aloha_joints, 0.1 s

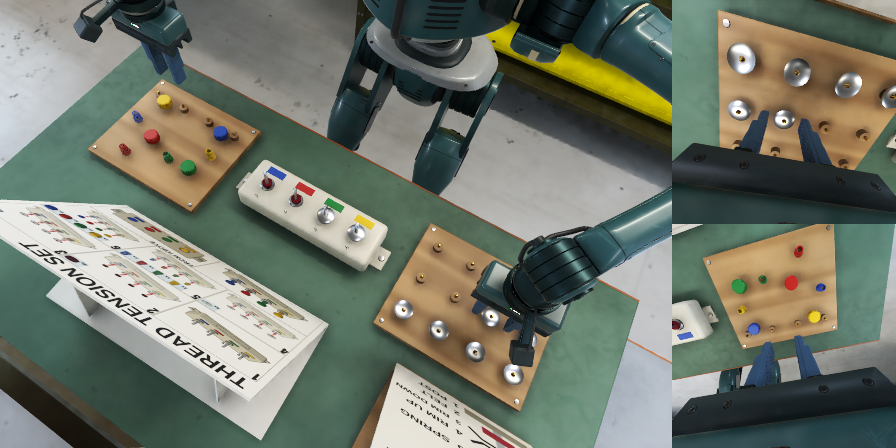R joints 122 63 -113 113 -75 91 -133, 404 -292 149, 0 0 -100, 1 -100 0, 30. L joints 106 65 -116 100 -85 78 -147, 450 361 37, -1 0 -100, 1 -100 0, 42. Torso joints 359. Base. Camera 734 225 706, -38 -21 -90, -53 85 3
[1.855, 1.137, -2.024, 1.745, -1.483, 1.365, -2.564, 0.39, 2.129, 1.108, -1.967, 1.977, -1.309, 1.580, -2.329, 0.27, 0.359, 0.000, 0.000, 0.000]

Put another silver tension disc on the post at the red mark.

[1.836, 1.134, -2.028, 1.741, -1.492, 1.346, -2.564, 0.39, 2.129, 1.108, -1.967, 1.976, -1.309, 1.580, -2.330, 0.27, 0.359, 0.000, 0.000, 0.000]
